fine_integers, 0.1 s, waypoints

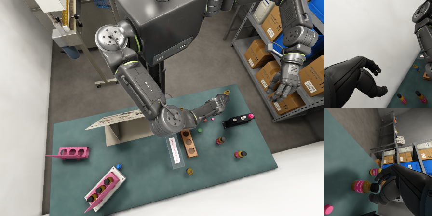R 386 185 79, 38 33 -86, -65 76 0, 34, tips 13 16 104, 20 62 105, 5 62 105, -8 33 56, -17 33 50. L 493 189 367, 25 -37 -89, -61 66 -44, 37, tips 13 -15 104, 20 -64 105, 5 -65 105, -8 -33 55, -18 -33 50. Base. Camera 476 -282 853, -32 20 -93, 56 83 -1
38635,18473,7899,-9198,24701,2535,3355,1281,1621,10426,1965,6229,10544,528,6242,10519,-786,3330,5553,-1720,3296,5004,49343,18885,36697,-10553,27656,-6834,3731,1272,-1465,10399,1961,-6441,10533,536,-6471,10546,-820,-3336,5499,-1800,-3292,4967,0,0,0

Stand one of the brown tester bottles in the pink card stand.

38684,18455,7849,-9204,24716,2407,2651,1280,2021,10426,1965,5729,10544,528,5742,10519,-792,3328,5560,-1808,3336,4857,49331,18831,36744,-10538,27638,-6807,3798,1254,-1441,10401,1964,-6437,10535,539,-6493,10554,-826,-3351,5503,-1758,-3302,5006,19,9,1
